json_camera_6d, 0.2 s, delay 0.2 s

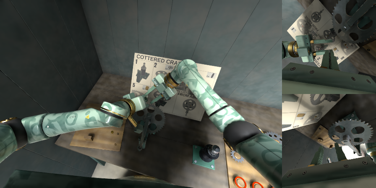R 44 18 630, -65 55 53, 58 80 -12, 37. L 12 27 568, 48 -17 86, -81 30 51, 3. Base. Head 5 52. Camera 690, 0 -62 -79
{"right": {"position": [0.044, 0.018, 0.630], "rotation": [0.492, -0.231, 0.839, 0.584, 0.803, -0.121], "gripper": 0.037}, "left": {"position": [0.012, 0.027, 0.568], "rotation": [0.342, 0.940, -0.007, -0.808, 0.299, 0.507], "gripper": 0.003}, "base": [0.000, 0.000, 0.000], "head": [0.087, 0.907]}

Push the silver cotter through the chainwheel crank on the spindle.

{"right": {"position": [0.037, 0.007, 0.610], "rotation": [0.441, -0.351, 0.826, 0.702, 0.708, -0.074], "gripper": 0.024}, "left": {"position": [0.012, 0.027, 0.568], "rotation": [0.343, 0.939, -0.007, -0.808, 0.299, 0.507], "gripper": 0.000}, "base": [0.000, 0.000, 0.000], "head": [0.087, 0.907]}
